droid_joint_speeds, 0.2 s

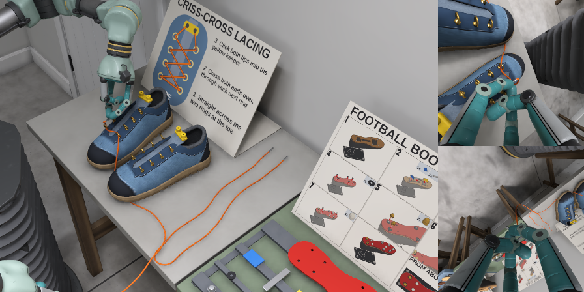R joints 131 94 -84 109 -124 148 99, 301 -473 242, 29 29 -91, 60 69 41, 7, tips 0 24 111, 5 1 143, -5 1 143. L joints 99 38 -90 93 -85 102 -120, 459 107 118, -30 -41 -86, -73 -48 48, 9, tips 0 -28 102, 4 -1 145, -5 -1 145. Torso joints 202. Base. Camera 460 -954 1000, 18 69 -70, 97 -26 0

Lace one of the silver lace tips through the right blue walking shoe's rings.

[-0.25, 0.49, 0.73, -0.31, -0.07, 0.47, -1.08, 0.91, 0.000, 0.000, 0.000, 0.000, 0.000, 0.000, 0.000, 0.000, 0.000, 0.00, 0.00, 0.00, 0.00, 0.00, 0.00, -0.01, 0.86, 0.000, 0.000, 0.000, 0.000, 0.000, 0.000, 0.000, 0.000, 0.000, 0.000, 0.000, 0.000, 0.00]
